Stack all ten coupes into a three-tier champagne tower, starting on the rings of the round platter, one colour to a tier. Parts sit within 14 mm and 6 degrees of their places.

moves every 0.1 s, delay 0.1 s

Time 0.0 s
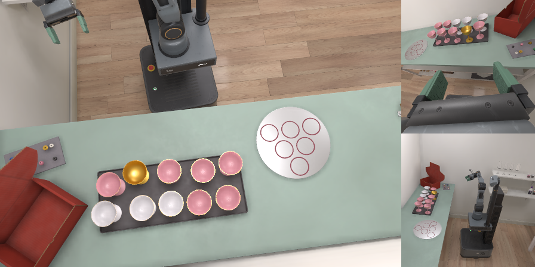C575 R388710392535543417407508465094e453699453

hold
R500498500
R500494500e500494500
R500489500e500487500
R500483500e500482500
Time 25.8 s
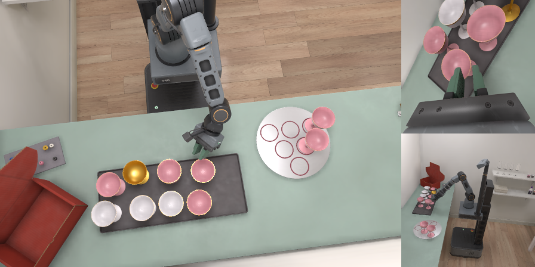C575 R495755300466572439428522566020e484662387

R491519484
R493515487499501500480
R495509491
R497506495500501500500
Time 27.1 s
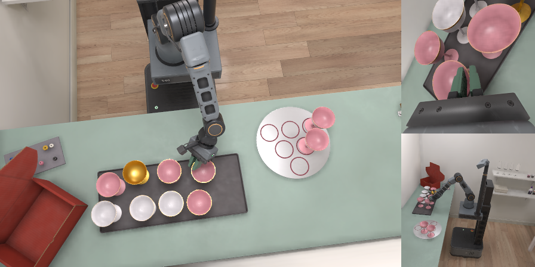C575 R490762292466571439429522566010e485667378

R523476510500494500500
R534480515500491500500
R543485518500489500500
R547490520500488500500
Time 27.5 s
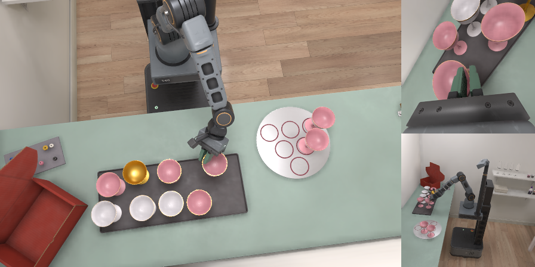C575 R503752297472571436422522558010e485663386

R548495521500488500500
R548498522500487499500
R548499521500487499500
R549500521500488499500
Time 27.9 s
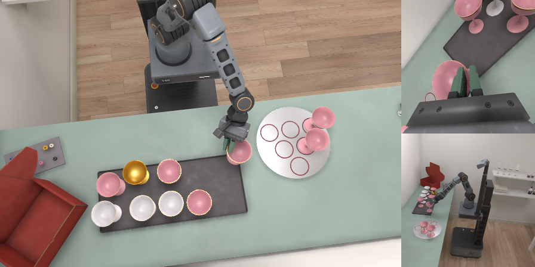C575 R524750306485571432412522542010e489661391

R549501521500488500500
R549501522500487500500
R548501522500487499500
R548501522500488499500
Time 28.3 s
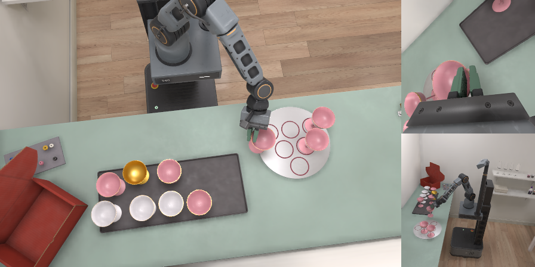C575 R546750316498571430406522525010e495663394

R549501522500489500500
R548501522500489500500
R546502521500489499500
R544504520500490499500
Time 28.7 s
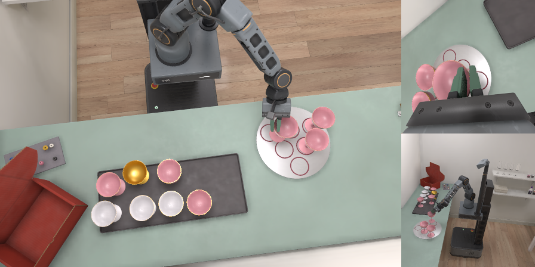C575 R567751326510571431403522508010e503665396

R536509517500492500500
R526512512500494500500
R515512506500496499500
R506509503
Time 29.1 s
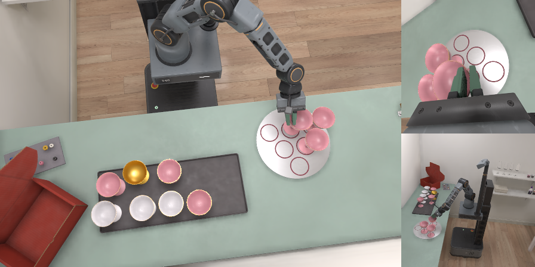C575 R582755332518571432403522497010e511670397

R501505501
hold
hold
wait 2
R499504500
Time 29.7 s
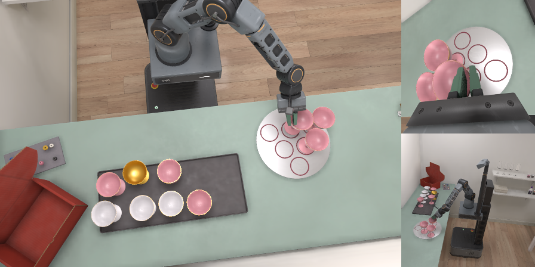C575 R583757332519571432403523497010e513671397

R499509500
R500512499
R500511500
R500508500
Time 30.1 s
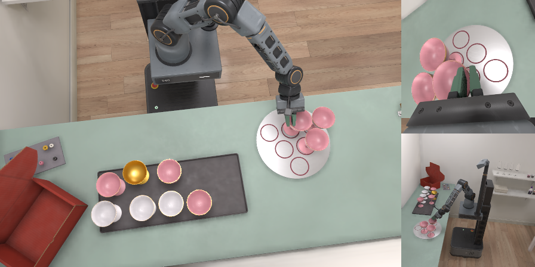C575 R583761332519571432403522497010e514673396

R500506500500500500510
hold
hold
hold
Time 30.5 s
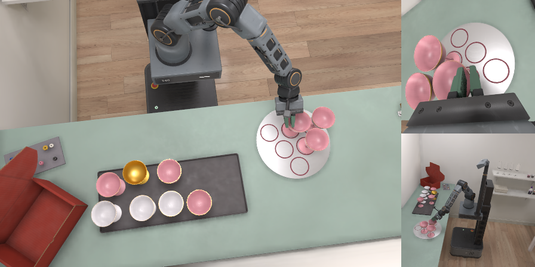C575 R583764332519571432403522497015e515674395

hold
hold
R498495503
R496489505
R493482505
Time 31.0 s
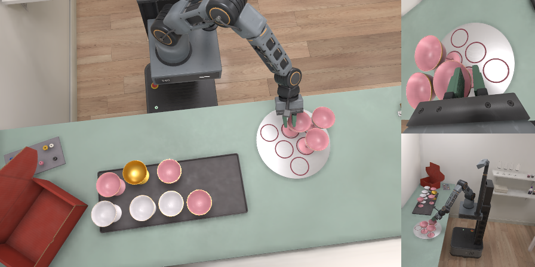C575 R582763333519571432403522497020e515673396

R488479502500501500500
R477481493500505500500
R466485483500508500500
R460491475500511500500
